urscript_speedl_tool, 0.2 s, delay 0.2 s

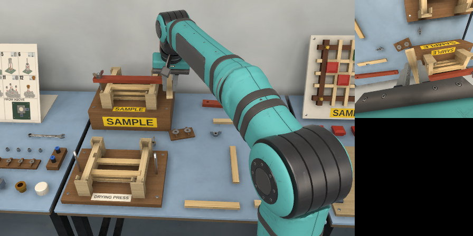R -38 581 886, -9 98 17, -100 -8 -5, 19. Camera 802, -1 63 78, 100 2 0

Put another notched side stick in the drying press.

speedl(in_tool([0.262, 0.088, 0.063, 0.00, -0.02, 0.14]), a=5)
rq_move(230)
